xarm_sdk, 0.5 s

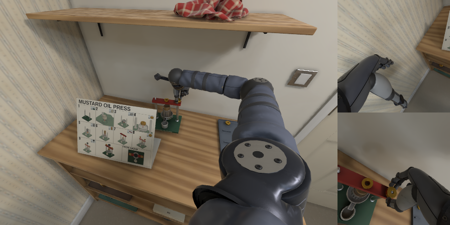R 521 -588 191, 0 0 -100, 39 -92 0, 28, tips 15 23 124, 24 65 125, 6 66 125, -10 41 66, -22 39 59. L 556 253 428, 0 0 -100, -100 0 0, 96, tips 15 12 123, 21 -106 124, 4 -106 125, -13 -107 122, -28 -104 102. Base. Head -47 41. Camera 108 -62 668, 51 -55 -66, -73 -68 0
right.set_servo_cartesian([521.3, -588.2, 190.6, -179.9, 0.2, 22.7])
right.set_gripper_position(247)
right.move_thumb(15.3, 22.6, 124.0)
right.move_index(23.8, 65.1, 125.4)
right.move_middle(6.3, 65.9, 125.1)
right.move_ring(-9.8, 40.5, 65.7)
right.move_little(-21.6, 39.4, 59.4)
left.set_servo_cartesian([556.3, 253.0, 427.9, -180.0, 0.0, -90.0])
left.set_gripper_position(850)
left.move_thumb(15.1, 12.0, 123.1)
left.move_index(21.1, -105.7, 124.2)
left.move_middle(4.0, -106.2, 125.3)
left.move_ring(-12.5, -106.9, 121.5)
left.move_little(-28.1, -104.4, 102.2)
base.move(0.0, 0.0, 0.0)
head.move(-47.0, 41.0)

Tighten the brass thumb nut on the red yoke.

right.set_servo_cartesian([521.2, -586.8, 190.7, -180.0, -0.1, 3.0])
right.set_gripper_position(76)
right.move_thumb(17.6, 44.2, 118.7)
right.move_index(22.6, 54.9, 122.4)
right.move_middle(5.6, 56.3, 121.3)
right.move_ring(-9.7, 40.6, 61.3)
right.move_little(-20.4, 39.4, 55.9)
left.set_servo_cartesian([556.1, 253.2, 428.0, -180.0, 0.0, -90.0])
head.move(-46.9, 41.0)
